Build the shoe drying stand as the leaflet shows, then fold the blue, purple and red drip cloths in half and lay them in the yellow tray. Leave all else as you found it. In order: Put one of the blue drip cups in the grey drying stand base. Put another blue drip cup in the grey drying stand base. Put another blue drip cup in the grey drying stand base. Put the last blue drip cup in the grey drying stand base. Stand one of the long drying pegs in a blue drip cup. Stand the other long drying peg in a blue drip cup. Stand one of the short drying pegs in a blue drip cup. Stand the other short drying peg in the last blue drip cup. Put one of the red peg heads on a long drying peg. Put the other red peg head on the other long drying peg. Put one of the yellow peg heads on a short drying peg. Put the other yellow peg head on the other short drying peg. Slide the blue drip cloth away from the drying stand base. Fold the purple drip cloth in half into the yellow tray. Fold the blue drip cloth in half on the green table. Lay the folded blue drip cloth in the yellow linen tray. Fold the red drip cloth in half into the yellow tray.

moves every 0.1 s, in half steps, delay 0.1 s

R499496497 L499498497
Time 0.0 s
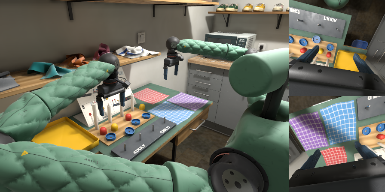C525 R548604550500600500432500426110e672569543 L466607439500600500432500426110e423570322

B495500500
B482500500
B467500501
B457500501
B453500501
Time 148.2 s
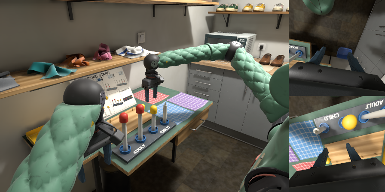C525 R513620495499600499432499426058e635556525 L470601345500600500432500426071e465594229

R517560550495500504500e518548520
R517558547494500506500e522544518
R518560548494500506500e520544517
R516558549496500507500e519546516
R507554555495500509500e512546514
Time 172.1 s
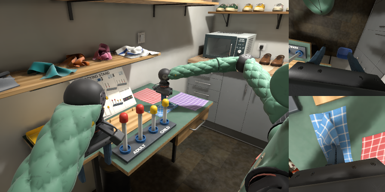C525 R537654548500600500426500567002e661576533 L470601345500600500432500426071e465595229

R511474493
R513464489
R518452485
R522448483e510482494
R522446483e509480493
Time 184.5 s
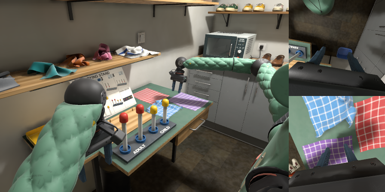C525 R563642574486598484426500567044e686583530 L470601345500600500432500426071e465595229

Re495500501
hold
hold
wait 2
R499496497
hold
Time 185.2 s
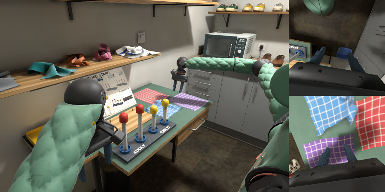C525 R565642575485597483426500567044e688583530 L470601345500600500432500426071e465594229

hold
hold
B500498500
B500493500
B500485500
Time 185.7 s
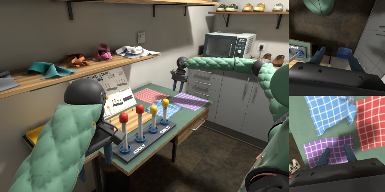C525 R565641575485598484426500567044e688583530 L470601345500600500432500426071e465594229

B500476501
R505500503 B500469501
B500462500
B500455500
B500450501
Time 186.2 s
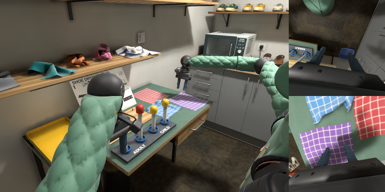C525 R576641587485598483426500567044e697583541 L481601357500600500432500426071e475594240

B500444501
B500440501
B500438501
B500436501
B500434501
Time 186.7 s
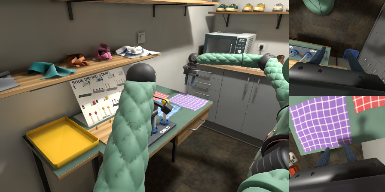C525 R594642607485597483426500567044e717583564 L500601378500600500433500426071e496594261

B500436501
B500436501
B500439501
B500441500
B500445500
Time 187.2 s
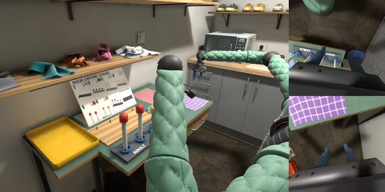C525 R618641636485597483425500567044e739583590 L526601406500600500433500426071e520594287

B500452501
R499494495 B500456501
B500464501
B500471500
B500478500
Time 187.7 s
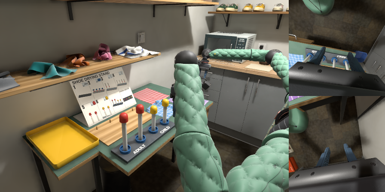C525 R634642653485597483425500566044e756583609 L542601423499600500433500426071e538595305

B500486500
hold
hold
hold
R501494498 L503494499
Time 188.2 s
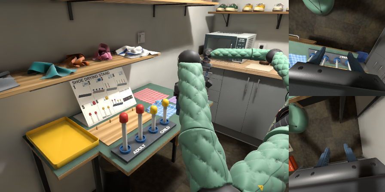C525 R637641657486598483425500566044e760583614 L545601427500600500433500426071e542595310

R504488500e489490503 L503486502e493486508
R504476500e489478503 L503474499e496474507
R501464498e488468504 L502464497e496464507
R501454498e486460503 L502456497e494458506
R501444498e486454503 L501446498e492452509
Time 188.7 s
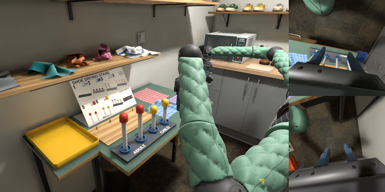C525 R637635657485597483425500566044e761579614 L545595427500600500433500426071e542590310

R501444498e487454502 L501446498e494452510
R501456498e486462503 L501458498e495460509
R501462498e486466503 L501464498e494464506
R501458498e486462503 L501460498e494458506
R501456498e486458503 L501456498e496456507
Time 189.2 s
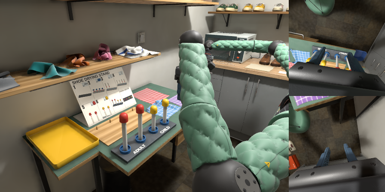C525 R637623657485598483425500566044e761567614 L545583427500600500433500426071e541578311

R501458498e486460503 L502458497e496458507
R501460498e486464503 L502460497e493460508
R501458498e486460503 L501458498e493458508
R501452498e486454503 L503454499e495452509
R502456497e487458502 L503458499e493454508
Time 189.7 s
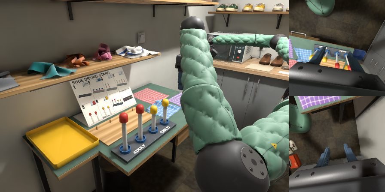C525 R637612657485598483425500566044e761556614 L545572427500600500433500426071e541567311

R502456497e486460503 L501456498e495456509
R503460499e486462503 L502460497e496460507
R501458498e486462503 L502460497e494460506
R501458498e486460503 L501460498e494458506
R501462498e486460503 L501462498e496458507
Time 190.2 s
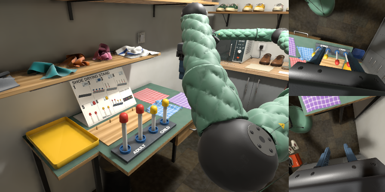C525 R637601657485598483425500566044e761545614 L545561427500600500433500426071e541556311

R501472498e486466503 L501474498e497466505
L501486498e495480509
hold
hold
R503494499
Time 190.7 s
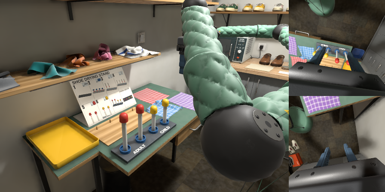C525 R637597657485598483425500566044e761538614 L545557427500600500433500426071e542549310

hold
hold
R500496496 L504498500
R500498493 L505500508500498500497
R497502489 L508504521500492500500
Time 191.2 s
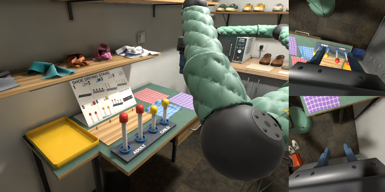C525 R637596657485598483425500566044e761538614 L545557427500600500433500425071e542549310

R495506485 L511506532501488498500
R493508477 L517510545501486498496
R492510472 L521512557501482498494
R490512466 L525516571502480497500
R488514462 L525518578502478497500e459470571
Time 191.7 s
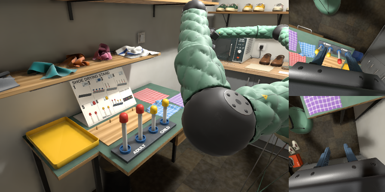C525 R635600651486598483425500566044e761539614 L549560440501600500444501417062e536546319

R487514459 L528520582504474498500e461470577
R487516459 L528520585504474498494e461470584
R487516459 L526520584502474497500
R487516459 L528518582502474497497
R487516459 L529520583504474498500
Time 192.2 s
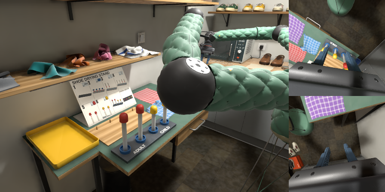C525 R631605641486598483425500566044e760540615 L556566463504600502466503406053e526538340

R485516458499502502500 L526522584504476498497e472482593
R485514458 L525520583502476497500e476480590
R487514459e476496504 L528518582504474498497e479484593
R487514459 L526520584505474496500e481490594
R485514458 L526520584505474496500e484492593
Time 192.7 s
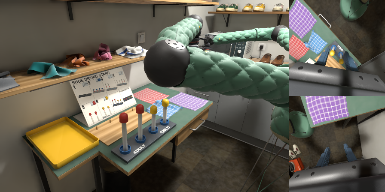C525 R627610630485597483426500567044e759540615 L564572487506600505490506401047e519532364

R484518460 L523528577502474497500e486498589
R485520463 L518538574502476497500e489504587
R485522467 L512548566502478497500
R482526468 L509560562503476495497
R481526470 L505564557503478495497
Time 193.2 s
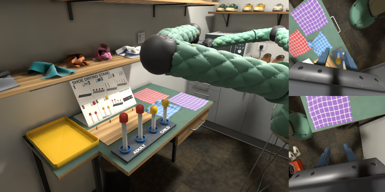C525 R622617621485597483426500567044e755540616 L569584509508599507513506401047e516531386

R481526470 L505566557500478496500
R483526471 L505564557500478496500e495528567
R483526471 L506566560501476494500e497528566
R483526471 L505566557503478495500
R483526471 L505568557502478497500
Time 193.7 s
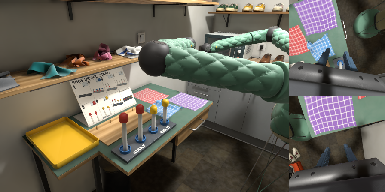C525 R617625614485597483426500567044e749542617 L570603526511599510535505406044e514538403

R482526473 L505564557502478497500
R483526471 L505564557500478496500
R481528470e457506505 L507568558500476496500e505538569
R482526473 L504566559502476497500e509536566
R483526471 L504564559503478495500
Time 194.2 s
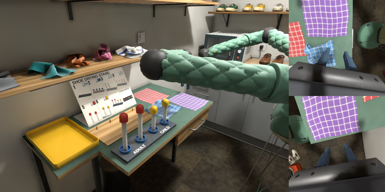C525 R611634607485597483426500567044e742543618 L572622543513598512555503416044e515547420

R483526471 L505564557501478494500
R484524472 L506558552500480496500
R485522475 L506552548502482497500
R487518478 L504544540502484497500
R491512483 L503534530501486498500
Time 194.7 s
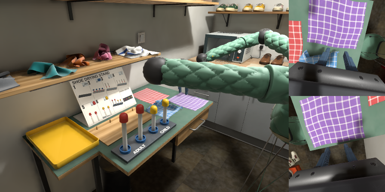C525 R607642600485597483426500567044e735545619 L573639558515598515570500428044e518557434

R494506487 L502522520503490499500
R496504491 L503514511
R497500493 L500504504500498500500
L500498500
hold
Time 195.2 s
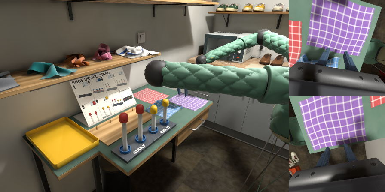C525 R605644598485597483426500567044e732546619 L574644563515598516574500433044e519562439

hold
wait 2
L498498496
hold
hold
R499508495 L501508498
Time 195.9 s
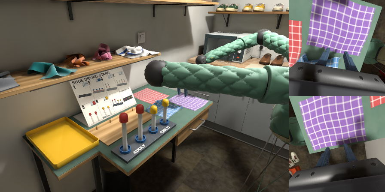C525 R605644598485597483426500567044e732546619 L573644563515598516574500433044e519562439

R495522492e471508501 L501522498e508518514
R490538489e473506502 L500538500e506524518
R487546487e458524503 L501546503
R488550486 L502550504
R488548488 L502548504
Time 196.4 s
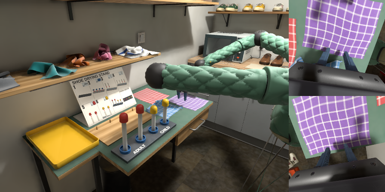C525 R603652596485597483426500567044e728549620 L573652563515598516574500433044e520565441

R492538490 L503538499
R495522492 L501524498
R500514493 L499514497
R502510497 L500510496
R501508498 L501508498
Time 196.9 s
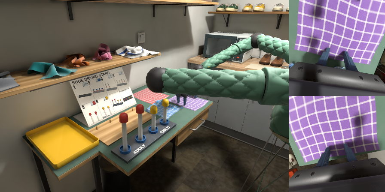C525 R601662595485597483426500567044e723553620 L574662564515598516574500433044e521570443

R501504498 L501504498
L499500497
hold
hold
R499502497500500500493 L499502497500500500494
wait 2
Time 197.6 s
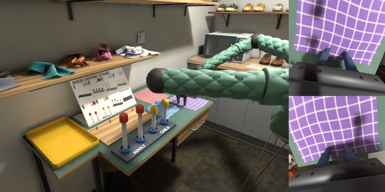C525 R601663595485597483426500567039e723554620 L574663564515598516574500433044e521571443

hold
R501502498500500500495 L499500497500500500495
hold
hold
hold
R502502497501500498494 L502502497500500500494
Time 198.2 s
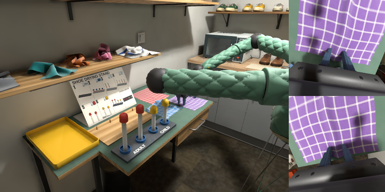C525 R601663595484597483426500567033e723554620 L574663564515598516574500433034e521571443

hold
hold
hold
R501500498500500500495 L499500497500500500495
hold
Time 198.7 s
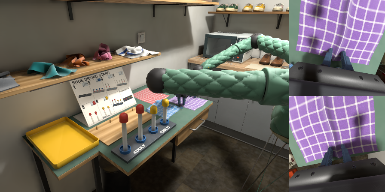C525 R601663595485597483426500567023e723554620 L574663564515598516574500433023e521571443

hold
hold
R502502497500500500494 L500502496500500500494
hold
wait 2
R501502498500500500494 L501500498500498500494
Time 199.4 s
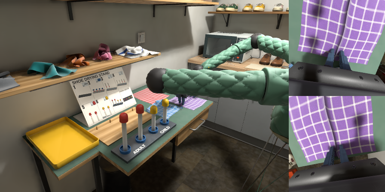C525 R601663595485597483426500567017e723554620 L574663564515598516574500433017e521571443

hold
hold
hold
R502502497500500500494 L500502496500502500494
R502502497500500500494 L500502496500502500494
hold
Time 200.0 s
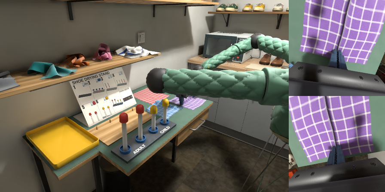C525 R601663595485597483426500567003e723554620 L574663564515598516574500433003e521571443

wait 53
R501496498 L500496496
R501490498 L500490496
R502480497 L501480498
R502470497e491492499 L501470498
R500464496e489484498 L502464497
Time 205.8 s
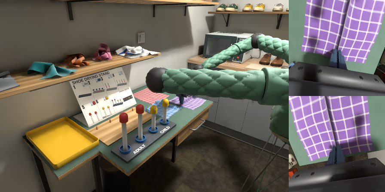C525 R602661595485597483426500567003e724554620 L574661564515598516574500433003e521570443

R500460496e489488498 L500460496
R501454498 L500454496
R501446498 L502446497
R502446497 L502446497
R502442497 L502442497
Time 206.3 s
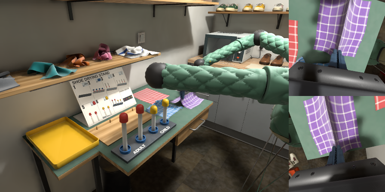C525 R602650595485597483426500567003e726548620 L574650564515598516574500433003e520565441

R502442497 L502444497
R502444497e495482497 L502444497e500478504
R500444496 L502444497e503476507
R500444496 L500444496e502478504
R502444497 L500446496
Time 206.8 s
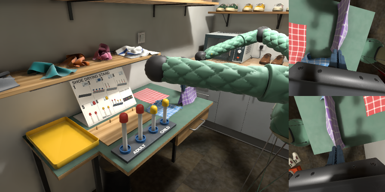C525 R602635594484597483426500567003e730542619 L574636564515598516574500433003e520556440

R502448497 L502450497
R500460496 L502460497
R500476496 L500476496
R501488498 L499488497
R501494498
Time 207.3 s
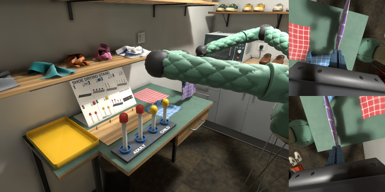C525 R602624594485597483426500567003e732538618 L575624563515598516574500433003e520551438

hold
hold
hold
R500484496 L501484494
R501468491 L501468491
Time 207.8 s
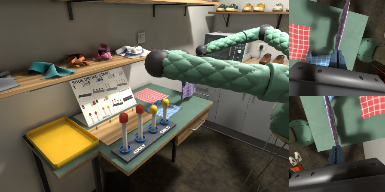C525 R602624594485597483426500567003e733538618 L575624564515598516574500433003e520551438

R499448486e488480497 L499448486
R499432483 L499434483
R500424481 L500424481
R501426482 L501426482
R499424483e490474494 L500422484e502470492
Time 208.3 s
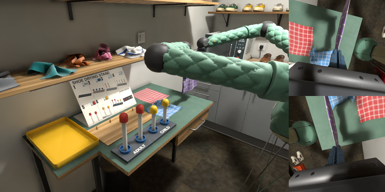C525 R602608591484597483426500567003e734532617 L574608560515598517574500433003e519544434

R499422483e488470493 L499424483e503470490
R500424481e488472493 L500422481e503472490
R501424479 L501422479e502476492
R501422479 L500424481e502476492
R500420481 L500422481e504472493
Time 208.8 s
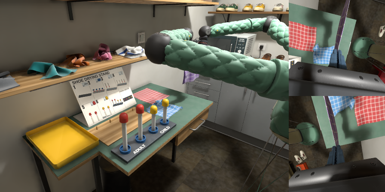C525 R602588587484597483426500567003e735524615 L574588556515598516574500433003e519534429

R499422483 L500424481e506472494
R499428483 L499428483e507474497
R499444486 L499444486
R499462490 L501462491
R500482496 L501482494
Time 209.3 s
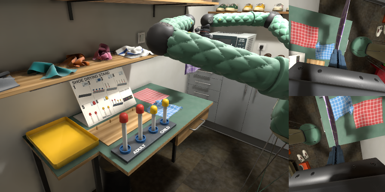C525 R602570583485597483426500567003e735516612 L574570552515598517574500433003e521525425

hold
hold
R500496496
hold
hold
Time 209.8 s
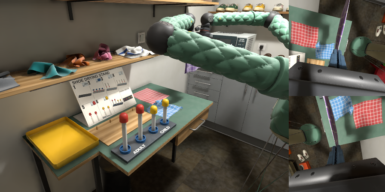C525 R602569583485597483426500567003e735516612 L574569552515598516574500433003e521524425

hold
R501496494 L500498496
hold
hold
hold
